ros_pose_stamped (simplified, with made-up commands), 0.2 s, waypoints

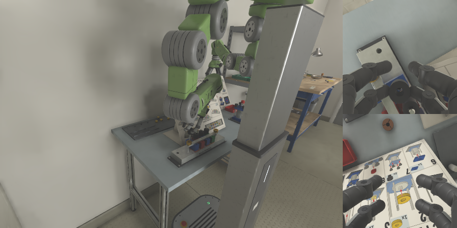R 481 -433 284, 0 0 -100, 35 94 0, 42, tips 19 -29 147, 18 29 147, -18 28 147, -18 -28 147. L 187 123 147, 20 35 -91, 86 -51 0, 20, tips 19 18 146, 18 -18 146, -18 -20 147, -18 20 147. Base. Camera -329 688 551, 69 -60 -40, -64 -77 4
right_pose: {position: {x: 0.4814, y: -0.4330, z: 0.2844}, orientation: {x: 0.178, y: 0.984, z: 0.000, w: 0.001}}
right_gripper: {position: 0.0419}
right_thumb: {thumb_x: 0.0188, thumb_y: -0.0292, thumb_z: 0.1468}
right_index: {index_x: 0.0184, index_y: 0.0288, index_z: 0.1467}
right_middle: {middle_x: -0.0184, middle_y: 0.0284, middle_z: 0.1465}
right_ring: {ring_x: -0.0184, ring_y: -0.0285, ring_z: 0.1470}
left_pose: {position: {x: 0.1869, y: 0.1235, z: 0.1474}, orientation: {x: -0.850, y: -0.485, z: -0.180, w: 0.104}}
left_gripper: {position: 0.0196}
left_thumb: {thumb_x: 0.0186, thumb_y: 0.0176, thumb_z: 0.1463}
left_index: {index_x: 0.0184, index_y: -0.0180, index_z: 0.1464}
left_middle: {middle_x: -0.0184, middle_y: -0.0198, middle_z: 0.1471}
left_ring: {ring_x: -0.0184, ring_y: 0.0197, ring_z: 0.1470}
base: {forward: 0.0000, left: 0.0000, turn_left: 0.000}

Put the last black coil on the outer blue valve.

right_pose: {position: {x: 0.4812, y: -0.4329, z: 0.2845}, orientation: {x: 0.178, y: 0.984, z: 0.000, w: 0.001}}
right_gripper: {position: 0.0416}
right_index: {index_x: 0.0184, index_y: 0.0283, index_z: 0.1466}
right_middle: {middle_x: -0.0184, middle_y: 0.0285, middle_z: 0.1463}
right_ring: {ring_x: -0.0184, ring_y: -0.0284, ring_z: 0.1471}
left_pose: {position: {x: 0.1860, y: 0.1230, z: 0.1411}, orientation: {x: -0.849, y: -0.485, z: -0.180, w: 0.103}}
left_gripper: {position: 0.0199}
left_thumb: {thumb_x: 0.0185, thumb_y: 0.0177, thumb_z: 0.1463}
left_index: {index_x: 0.0184, index_y: -0.0181, index_z: 0.1471}
left_middle: {middle_x: -0.0184, middle_y: -0.0038, middle_z: 0.1421}
left_ring: {ring_x: -0.0184, ring_y: 0.0037, ring_z: 0.1410}
